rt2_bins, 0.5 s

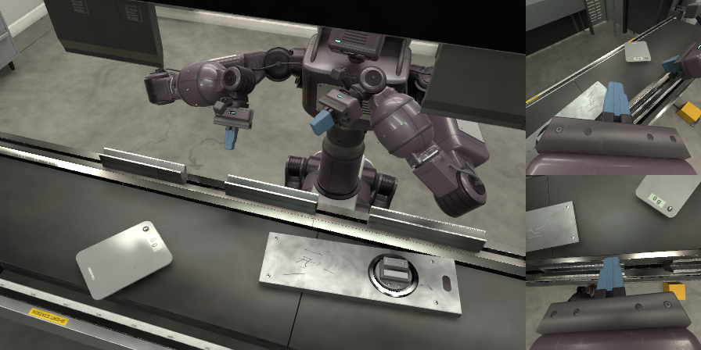R 507 -273 222, 62 3 -78, 9 -100 4, 0. L 495 -44 330, 75 -57 -35, -66 -71 -25, 0. Camera 1320 69 1006, -67 -20 -72, -29 96 0

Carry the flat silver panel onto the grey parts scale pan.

0 128 128 128 128 128 128 255 149 136 88 163 140 120 251
